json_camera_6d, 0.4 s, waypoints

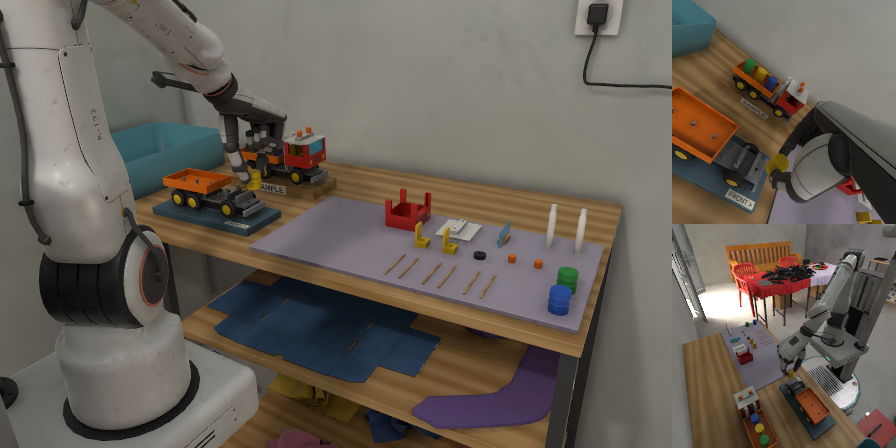R -173 -110 1119, 6 90 42, 52 -39 76, 12, tips 21 44 176, 21 91 178, 10 63 89, -14 60 80, -31 59 73. Base. Camera 465, -3 -92 -40
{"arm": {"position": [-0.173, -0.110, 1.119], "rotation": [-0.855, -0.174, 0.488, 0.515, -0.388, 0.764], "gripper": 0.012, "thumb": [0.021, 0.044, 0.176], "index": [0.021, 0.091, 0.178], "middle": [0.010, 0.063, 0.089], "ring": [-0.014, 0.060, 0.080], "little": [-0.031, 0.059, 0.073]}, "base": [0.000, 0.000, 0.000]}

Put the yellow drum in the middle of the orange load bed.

{"arm": {"position": [-0.294, -0.168, 1.169], "rotation": [-0.857, -0.182, 0.482, 0.513, -0.385, 0.767], "gripper": 0.000, "thumb": [0.022, 0.053, 0.174], "index": [0.023, 0.083, 0.175], "middle": [0.010, 0.063, 0.089], "ring": [-0.015, 0.060, 0.080], "little": [-0.030, 0.059, 0.073]}, "base": [0.000, 0.000, 0.000]}
